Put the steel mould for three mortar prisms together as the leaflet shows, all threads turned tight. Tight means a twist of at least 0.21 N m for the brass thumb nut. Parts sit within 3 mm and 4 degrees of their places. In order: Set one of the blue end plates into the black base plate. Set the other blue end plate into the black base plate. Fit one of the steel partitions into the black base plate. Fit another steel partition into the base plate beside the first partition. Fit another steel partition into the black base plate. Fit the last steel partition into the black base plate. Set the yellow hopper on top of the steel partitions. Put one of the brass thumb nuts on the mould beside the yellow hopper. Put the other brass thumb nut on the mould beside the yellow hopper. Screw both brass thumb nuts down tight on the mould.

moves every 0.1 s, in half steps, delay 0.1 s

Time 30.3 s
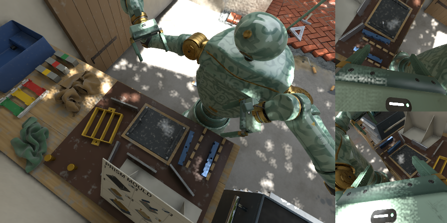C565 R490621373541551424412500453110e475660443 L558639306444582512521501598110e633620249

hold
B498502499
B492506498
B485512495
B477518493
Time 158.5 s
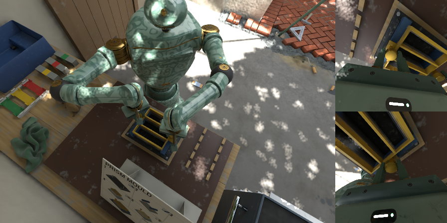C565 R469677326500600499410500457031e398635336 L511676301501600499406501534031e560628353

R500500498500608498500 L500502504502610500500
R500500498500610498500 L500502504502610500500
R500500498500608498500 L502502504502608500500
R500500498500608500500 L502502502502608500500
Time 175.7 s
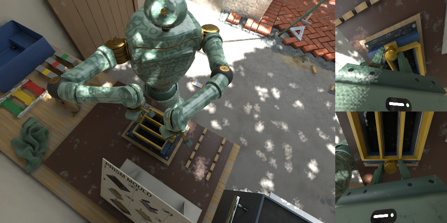C565 R469678325501600499478499402039e397631337 L511677301500600500413500450039e560630353

R500498502498392500500 L498500502500392500500e500520496
R500498502500392500500 L500500502500392500500
R500500500500392500500 L500498500500392500500
R500500500498392500500 L500498500502392500500
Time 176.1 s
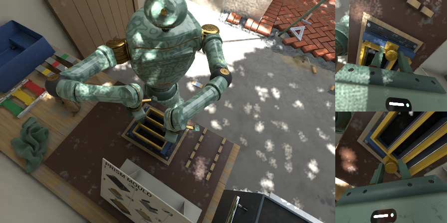C565 R469678325501600499557499418039e397628338 L511677301500600500478500403039e561633352

R500498502498390500500 L500498502502392500500
R500498502498392500500 L500500502500392498500
R500498500498396500500 L500500502500394498500
R500500502500410500500 L500498502500410500500
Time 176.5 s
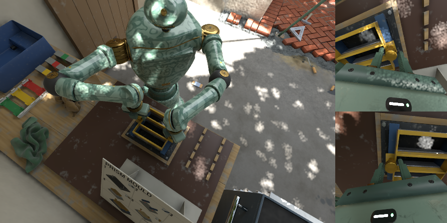C565 R469678325501600499599499486039e397626338 L511677301501600500556500417039e560635352

R500498502500430500500 L500498502500432500500
R500498500500462500500 L500500500500462500500
R500498500500488500500
L500498502
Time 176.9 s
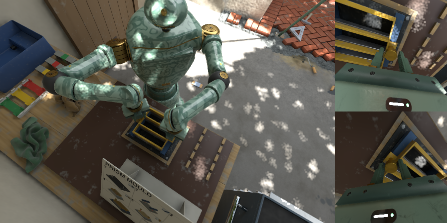C565 R469678325501600500593499537039e397624339 L511677301501600500590500456039e559637352

R500500502
R500500502500506500461 L500498502500506500461
R500500502500536500500 L500500500500534500500
R500498502500568500500e500500500 L500500500500568500500
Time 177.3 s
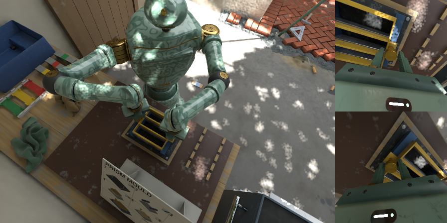C565 R469678325501600500593499536031e397624339 L511677301500600500589500455031e560637352

R500498502500588500500 L500500500498590500500
R500498502502600500500 L500500500498600500500e502494500
R500498502502604500500 L500500500500604500500
R500498502502604500500 L500500500500604500500
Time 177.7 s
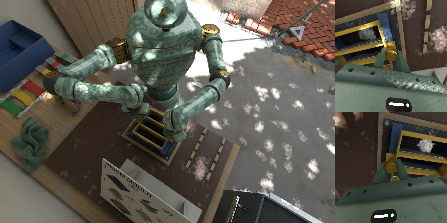C565 R469678325501600499597499475030e397625338 L511677301500600500546500411030e560635352

R500498502502604500500 L500500502500604500500
R500498502502604500500 L500500502500602500500
R500498500502604500500 L500500502500604500500
R502498500502604500500 L498500502500604500500
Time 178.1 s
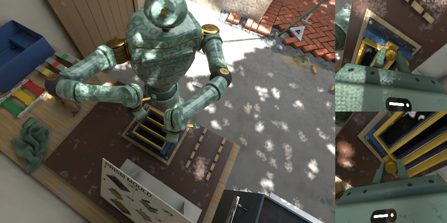C565 R469678325501600499550498414030e397628338 L511677301501600500470500405030e560632352

R502498500502604500500 L498500502500604500500
R502498500502602500500 L498500502500604502500
R502498500502604500500 L500500502500604502500
R502500500502604500500 L500500504500604502500
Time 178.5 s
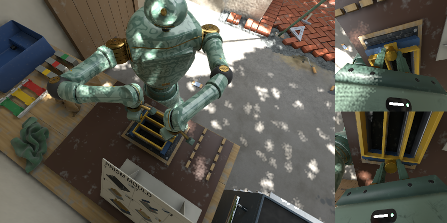C565 R469678326501600499474499403030e397631337 L511677301501600500411501454030e560629353

R502500500502602498500 L500500504500604502500e504500500
R500500500502604498500 L500500504500604502500
R500500500502604498500 L500500504500604502500
R500500498502604498500 L500502504500604500500
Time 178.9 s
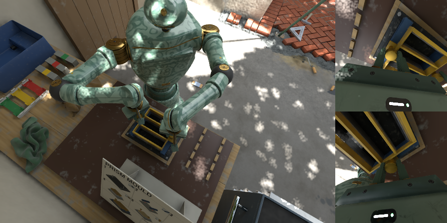C565 R469678326501600499413500450030e398634336 L511677301500600500405501531030e560628353

R500500498502604498500 L500502504502604500500
R500500498502604498500 L500502504502604500500
R500500498500606498500 L500502504500604500500
R500500498500604500500e502512498 L500502502500606500500
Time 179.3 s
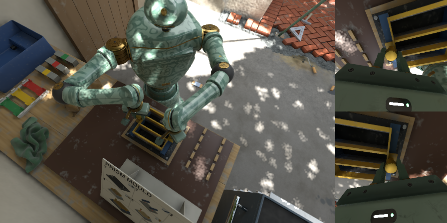C565 R469678326501600500403501526030e398638335 L511677301500600500454500589031e560626354

R500500498500602500500 L498500502500606500500
R500500498500600500500 L498500502500602500500
R500500498500584500500 L498500504502586500500
R500500498500562500500 L498500504502566500500
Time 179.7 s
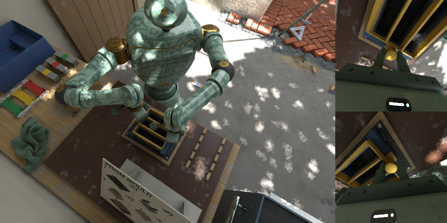C565 R469678326501600499450501586030e399642335 L511677301500600499529501596031e560624354

R500500500500554500500 L498500504500556500500
R498500500502552500500 L498500504500554500500
R498500500502552500500 L500500502502554500500
R498500500502554500500 L500500502502554500500
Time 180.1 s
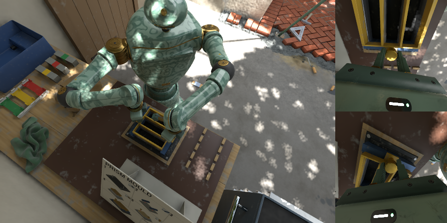C565 R469678326501600499491501600031e400644334 L511677301500600499568500574031e559623354

R500500500500554500500 L500500502500554500500
R502498500500554500500 L500500502500554500500
R500498500500554500500 L500500502500554500500
R500500500500554500500 L500500502500554500500
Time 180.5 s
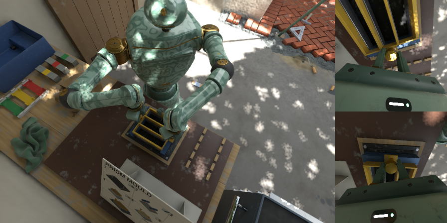C565 R469678326501600499530500595031e400646334 L511677301500600500591500542031e559623354

R500500500500554500500 L500500502500554500500
R500500500500550500500 L500500500500552500500
R500500500500532500500 L500500500500532500500
L500500502500512500500
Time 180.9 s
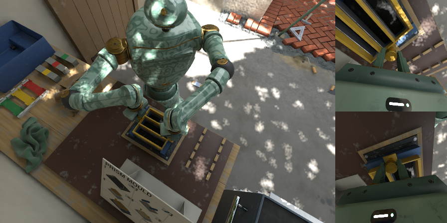C565 R469678326501600499564500577031e401649334 L511677301500600500600500504031e559622354

hold
hold
R500500500500502500515 L500500502500500500515
hold
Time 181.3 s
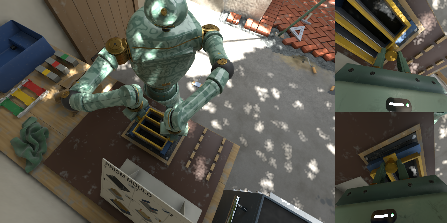C565 R469678326501600499567500574030e401649334 L511677301500600500600500500031e559622354

hold
hold
R500496502500498500500 L500496500500498500500
R500490500500494500500 L500490500500494500500
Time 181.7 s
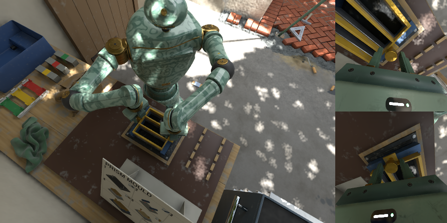C565 R469678325501600499568500574045e401649334 L511677301500600500600500500046e559622354

R500480500500486500500 L500480502500486500500
R500470502500476500500 L500470502500478500500
R500462502500470500500 L500462500500470500500
R498456502498466500500 L502456500500466500500
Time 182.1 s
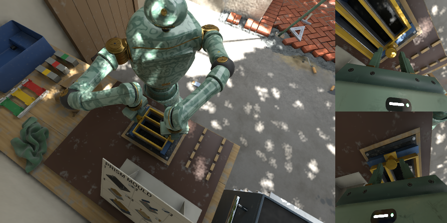C565 R469673325501600500557500582045e401646333 L511672301500600500599500513046e558620355

R493452513498464500500 L514452501500464500500e504482506
R486450529500464500500 L532450503500464498500
R482448544500464500500 L548448502500464498500
R474446554500464500500 L558448503500464500500
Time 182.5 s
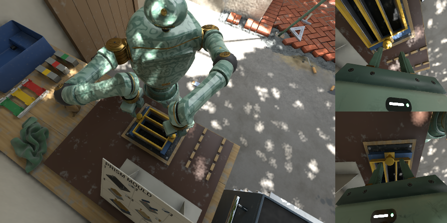C565 R467663329502600499532500595045e400638334 L515661301501600500592499539046e559615357

R473448556500466500500 L562448503500464500500
R474452554500468502500e480462520 L558452503500468500500
R480462544500474502500e484462519 L546462502500474500500
R486474529502482500500 L532474501500482500500
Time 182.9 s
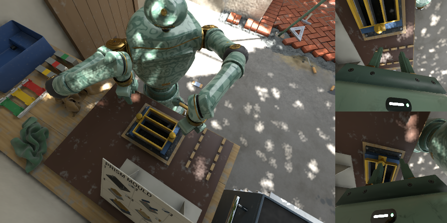C565 R461652341501600499508501600045e396630338 L528651301500600500579500561046e567609360

R491486517502490500500 L518486501500490498500
R497494506
L500498502
hold
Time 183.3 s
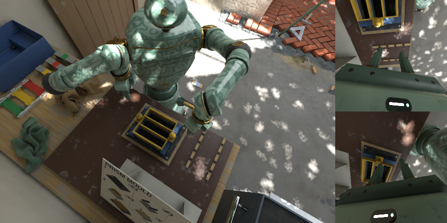C565 R460649344501600499501501600045e394627340 L531648301500600500575500567046e570607361

hold
hold
hold
hold
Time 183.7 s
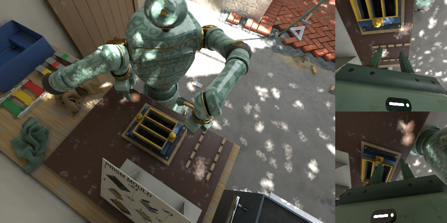C565 R460649344501600499501501600045e395627340 L531648302501600500575500566046e570607361

hold
hold
hold
